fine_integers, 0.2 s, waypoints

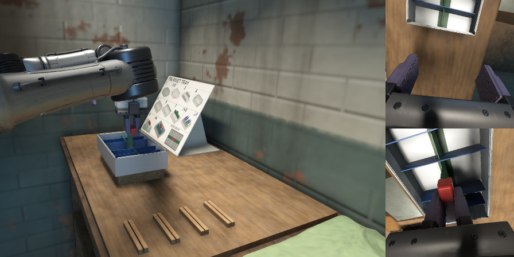R 636 -6 953, 0 -1 -100, 86 -52 0, 17. L 700 183 1010, -16 -30 -94, -89 46 0, 94. Camera -11 -694 1203, 80 55 -26, 58 -82 3
63571,-646,95256,27317,15435,-53,1717,70029,18312,100954,14715,-24167,2564,9400

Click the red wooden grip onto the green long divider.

63387,-181,95256,26876,16212,-38,0,70026,18300,100955,14718,-24167,2574,9400
